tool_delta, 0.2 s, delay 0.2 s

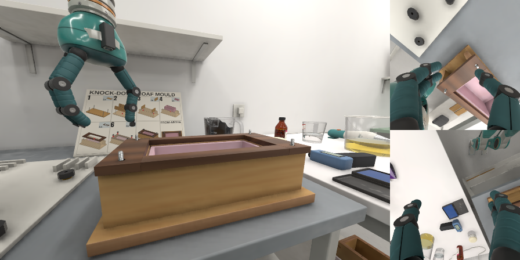R 392 -84 76, 1 100 0, -99 1 13, 126, tips 0 -75 146, 12 74 147, -12 74 147. L -160 9 230, -1 100 0, 53 0 85, 63, tips 0 47 146, 12 -33 147, -12 -33 147. Base. Head 7 9. Camera 173, 0 15 99, 100 0 0

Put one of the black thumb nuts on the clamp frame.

R500500500 L523449517500499516480t500487500i500506500m500505500 B500500500 E499500
